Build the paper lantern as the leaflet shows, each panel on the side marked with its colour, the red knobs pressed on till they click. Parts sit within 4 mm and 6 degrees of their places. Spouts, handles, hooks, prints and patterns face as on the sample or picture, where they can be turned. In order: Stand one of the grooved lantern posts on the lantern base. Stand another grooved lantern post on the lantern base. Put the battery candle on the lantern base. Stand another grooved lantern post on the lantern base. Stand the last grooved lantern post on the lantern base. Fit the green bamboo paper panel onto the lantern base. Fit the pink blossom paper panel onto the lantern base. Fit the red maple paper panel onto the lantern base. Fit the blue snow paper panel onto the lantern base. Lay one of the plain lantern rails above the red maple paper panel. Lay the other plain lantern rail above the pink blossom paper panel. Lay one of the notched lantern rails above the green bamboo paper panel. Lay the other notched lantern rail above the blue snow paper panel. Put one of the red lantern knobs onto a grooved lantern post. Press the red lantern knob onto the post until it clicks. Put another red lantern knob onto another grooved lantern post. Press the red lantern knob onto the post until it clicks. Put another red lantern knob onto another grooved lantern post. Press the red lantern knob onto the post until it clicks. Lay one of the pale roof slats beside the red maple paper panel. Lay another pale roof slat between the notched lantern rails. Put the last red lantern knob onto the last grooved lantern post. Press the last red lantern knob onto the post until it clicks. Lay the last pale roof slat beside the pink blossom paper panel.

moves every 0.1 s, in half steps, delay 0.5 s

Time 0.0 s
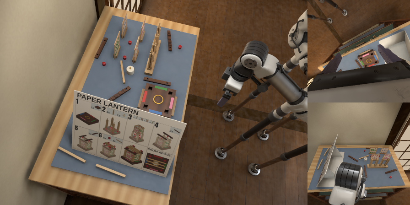C564 R586696354500600500454500411110e661677324

hold
B504500503
B515500512
B530501525
B545502537
B556503545
B562504549
B563504551
B560504549
B552503543
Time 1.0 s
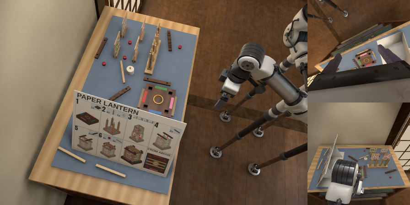C564 R581696351500600500458500409110e658677324

B541502534
B527501522
B512501510
hold
hold
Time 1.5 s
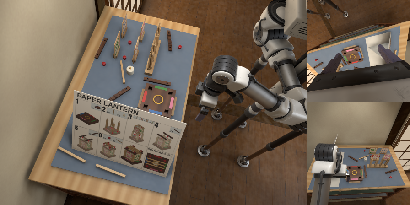C564 R560696338500600500474500403110e641677325

hold
hold
hold
hold
hold
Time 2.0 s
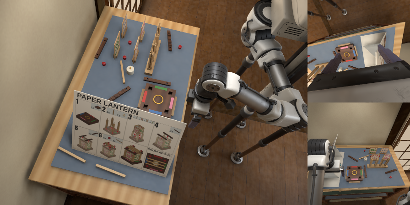C564 R554696333500600500480500402110e634677325

R495490507500508500460e502476501
R488480517500518500460e499450502
R477484532500528500460e492436503
R467498545500536500460e485436504
R462514553500540500461e480436506
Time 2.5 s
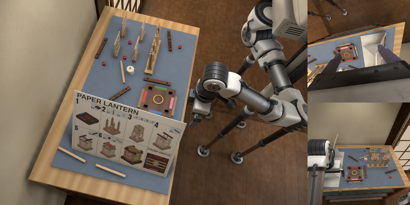C564 R555696333500600500480500402110e634677325

R462520553500540500500e477440507
R462524551500538500500e474442509
R465526550502538501500e467464505
R462528551502540501500e457492499
R463530549502540501500
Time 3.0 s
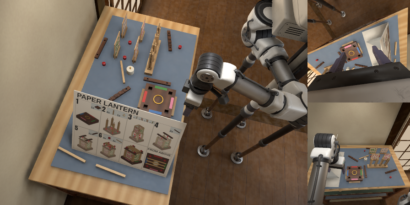C564 R549694340501600500459500409072e633666325

R463530549499538502500
R466530548499538502500
R465532550500538500500
R464534548500540500500e445518500
R464532548500540500500e446514503
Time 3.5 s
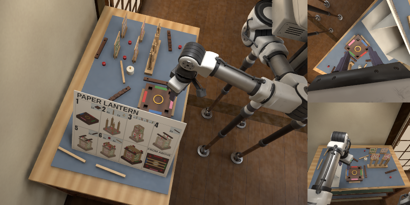C564 R540700353501600500430501428055e625655327

R466532548500538500500e446516505
R466532548502538501500e444516508
R466534548502538501500e447522507
R465534546499540502500e445518511
R466534548499540502500
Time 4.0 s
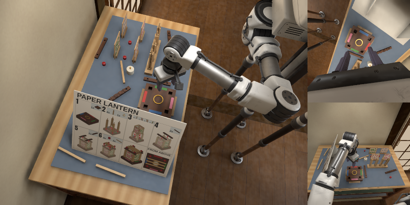C564 R530709366501600500410500456055e611660326

R466536548500538500500
R466534548500538500500
R465534546500538500500
R465534546500540500500
R467536547502540501500
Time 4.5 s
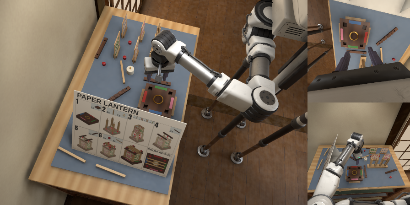C564 R521717378500600499401500489055e597665328

R466534548501538503500e449514526
R466536548499538502500
R465534546500538500500
R467536547500540500500
R467536547500540500500e452532529
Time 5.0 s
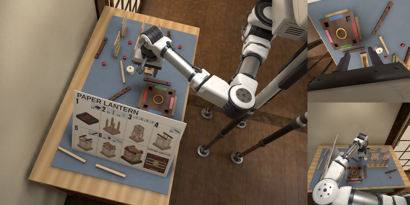C564 R512726390501600500403501524055e583670332

R467536547499538502500
R467536547502538501500
R467538547502538501500
R468538543500538500500
R473534536499532502500
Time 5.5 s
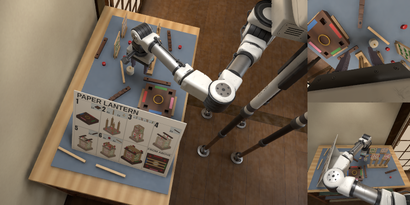C564 R504735402500600500417501555055e570675339

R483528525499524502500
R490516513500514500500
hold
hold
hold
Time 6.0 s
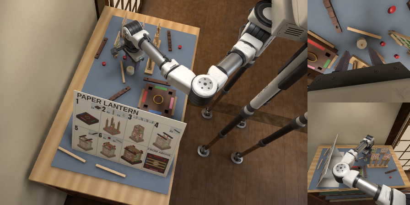C564 R495745413501600500440501580055e559682348

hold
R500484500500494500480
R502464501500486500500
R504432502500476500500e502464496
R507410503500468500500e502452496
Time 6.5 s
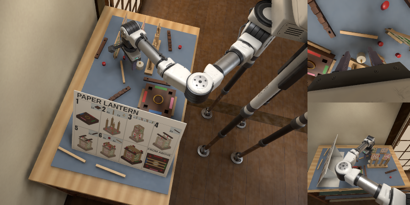C564 R493748415501600500447501585055e556684351

R514396508500462500500
R524396515500458500500e502444501
R542404525500458500500e508444497
R558418532500460500500
R577448544501460498500
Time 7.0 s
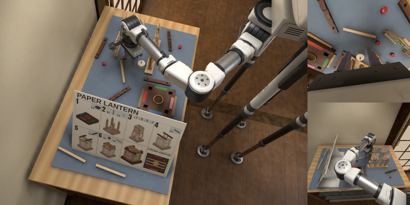C564 R494738416500600500437500578041e556681351

R587480551501458498500
R585516550501460498500e503492499
R573540543501462498500
R548550525501470498500
R523544512501480498500
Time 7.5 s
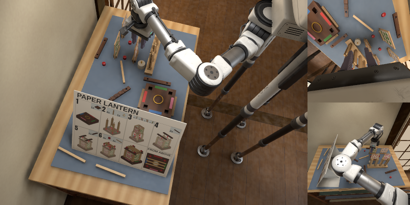C564 R504714421500600500414500551035e557667350

R505526504
hold
R500500500500500500500
hold
hold
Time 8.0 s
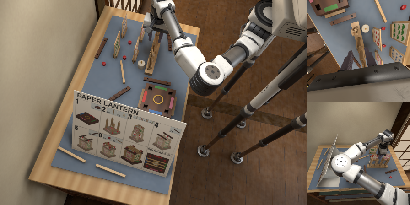C564 R521721431500600500402500522035e558666350

R499512502
R499526502500498500500
R497536501
R497538501e497514501
R499538502e497514501
R500534500e501510498
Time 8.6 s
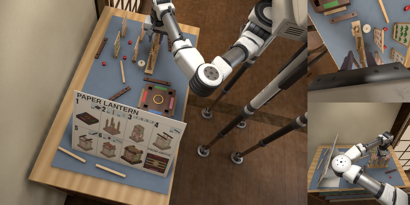C564 R521723432501600500402501519035e558668350

R501526498e501512498
R500518500e502508496
R500508500e501502498
Re500500500
hold
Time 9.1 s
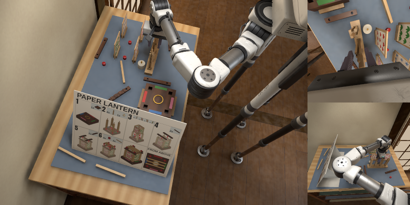C564 R521732432501600500402501518035e557672350

R500500500500500500466
R500500500
hold
hold
hold
hold
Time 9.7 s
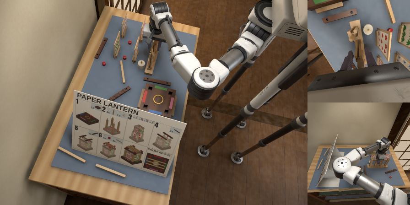C564 R521735432501600500402501518035e557673350

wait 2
R500486500
R503470497
R515454485
R530448467
R538450438
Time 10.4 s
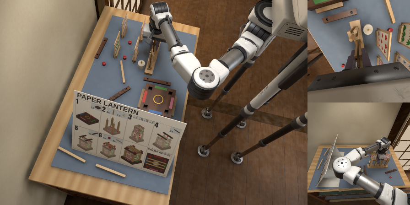C564 R521735432501600500402501518018e557673350

R533456419
R514470403e584486443
R493480396498502499500
R472492394
R463500399500502500500
